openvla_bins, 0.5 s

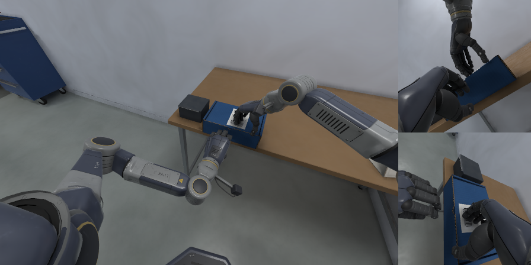R 177 -20 604, 2 71 70, -58 -57 59, 63, tips 15 7 124, 21 86 126, 4 86 125, -13 87 122, -27 89 109. L 106 44 608, 33 -8 94, -26 95 17, 23, tips 15 -28 124, 21 -65 125, 4 -66 125, -13 -66 121, -28 -68 109. Base. Head 13 45. Camera 1306, 0 -70 -71

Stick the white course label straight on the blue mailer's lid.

131 115 114 128 128 128 179 128 125 128 128 131 128 128 131 128 128 131 128 128 130 127 128 128 129 128 128 128 62 128 128 128 128 128 128 128 128 128 128 128 128 128 128 128 128 128 128 128 128
